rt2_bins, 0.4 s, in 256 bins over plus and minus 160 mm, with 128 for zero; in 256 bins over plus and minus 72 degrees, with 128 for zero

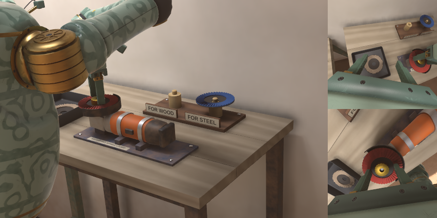R 445 35 121, 0 0 -100, -53 -85 0, 64. L 487 238 209, 54 -29 -79, -48 -88 0, 80. Base. Camera -576 -980 645, 74 56 -38, 58 -81 -7

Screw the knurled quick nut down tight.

0 128 128 128 129 129 152 188 128 128 128 128 128 128 70 128 128 128
